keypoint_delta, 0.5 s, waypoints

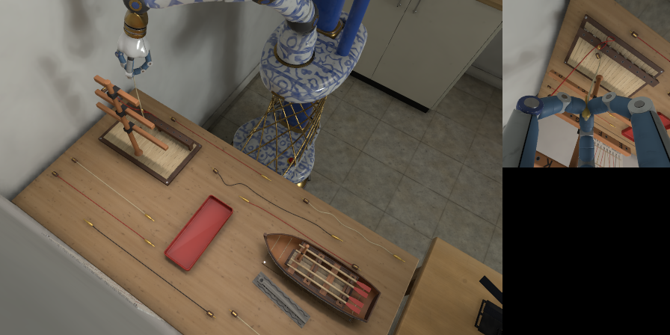R -324 855 773, -26 95 -15, 83 14 -55, 3, tips 0 -10 133, 8 6 133, -7 5 133. Base. Camera 1152, 5 88 47, 100 -6 0

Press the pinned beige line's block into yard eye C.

R486438480469487488498499487t500519484i476484474m524485474
